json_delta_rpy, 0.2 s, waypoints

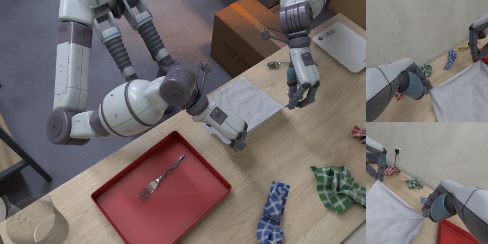R 815 -105 959, 21 23 -95, 94 21 26, 0, tips 22 55 153, 31 64 155, 6 58 153. L 817 131 958, 22 -22 -95, -94 19 -26, 0, tips 18 -60 151, 32 -63 155, 5 -62 155. Base. Camera 1067 -472 1790, -41 29 -87, 58 81 0

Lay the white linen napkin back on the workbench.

{"right": {"position": {"x": 15.5, "y": -0.2, "z": -16.1}, "rotation": {"roll": -2.0, "pitch": 3.5, "yaw": -0.6}, "thumb": {"thumb_x": 4.1, "thumb_y": 32.0, "thumb_z": -15.5}, "index": {"index_x": -3.0, "index_y": -23.5, "index_z": -11.2}, "middle": {"middle_x": 1.1, "middle_y": -7.8, "middle_z": -4.6}}, "left": {"position": {"x": 16.4, "y": 0.7, "z": -15.8}, "rotation": {"roll": 1.6, "pitch": 3.7, "yaw": 0.2}, "thumb": {"thumb_x": 7.6, "thumb_y": -26.4, "thumb_z": -13.3}, "index": {"index_x": -4.6, "index_y": 25.3, "index_z": -12.0}, "middle": {"middle_x": 2.0, "middle_y": 12.2, "middle_z": -6.8}}, "base": {"forward": -0.2, "left": 0.0, "turn_left": 0.0}}
